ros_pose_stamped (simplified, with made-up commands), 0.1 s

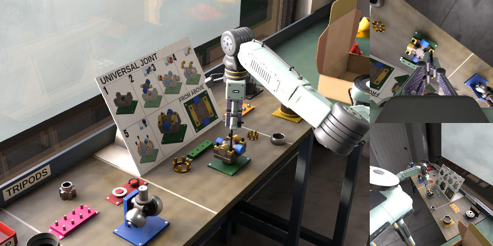R 613 98 168, 0 0 -100, -12 99 0, 4. Base. Camera 497 1368 876, 17 -86 -49, -98 -20 0
pose: {position: {x: 0.6132, y: 0.0977, z: 0.1676}, orientation: {x: 0.059, y: -0.998, z: 0.001, w: 0.000}}
gripper: {position: 0.0038}
base: {forward: 0.0000, left: 0.0000, turn_left: 0.000}

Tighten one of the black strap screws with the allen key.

pose: {position: {x: 0.6134, y: 0.0993, z: 0.1676}, orientation: {x: -0.159, y: -0.987, z: 0.001, w: -0.002}}
gripper: {position: 0.0001}
